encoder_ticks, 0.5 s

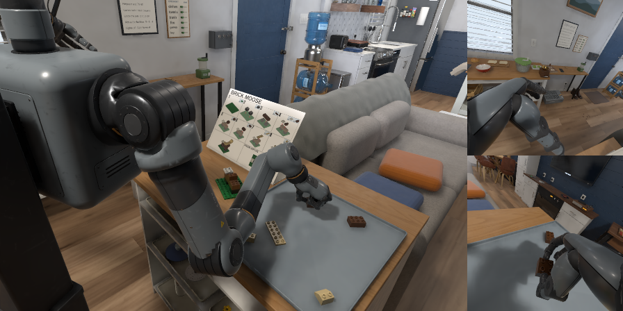R joints -3 20 0 101 -15 -84 93, 498 -460 56, 25 4 -97, 8 -100 -2, 14, tips 16 25 108, 26 66 110, 6 44 65, -13 41 58. L joints -28 78 64 134 -111 84 -73, 440 349 467, 66 -33 -67, -41 -91 5, 96, tips 17 13 122, 29 -106 123, 6 -107 125, -18 -107 121. Torso joints 754. Base. Camera -263 -501 617, 81 34 -48, 41 -91 4
2018,2280,2046,3203,1874,1090,3104,14,16,25,108,26,66,110,6,44,65,-13,41,58,1732,2935,2778,3576,785,3003,1219,96,17,13,122,29,-106,123,6,-107,125,-18,-107,121,754,0,0,2048

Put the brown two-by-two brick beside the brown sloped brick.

2005,2236,1861,3311,1718,1018,3115,0,20,46,98,24,44,96,6,45,65,-13,42,56,1733,2935,2777,3576,785,3004,1220,96,17,13,122,29,-106,124,6,-107,125,-18,-107,121,755,0,0,2048
